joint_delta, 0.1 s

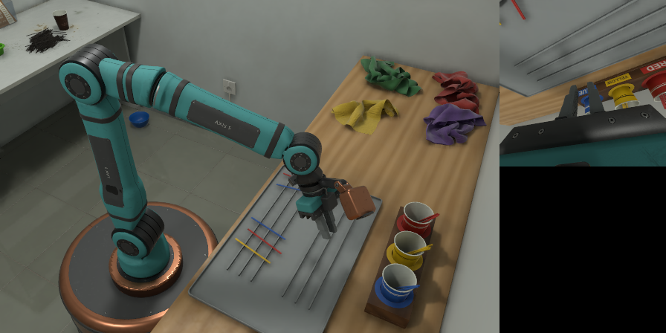R joints -34 -6 113 -15 49 32, 594 315 119, 45 8 -89, -18 98 0, 19. Camera 1030 -277 977, -59 46 -67, 61 79 0

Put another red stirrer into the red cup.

R530496502584608428500
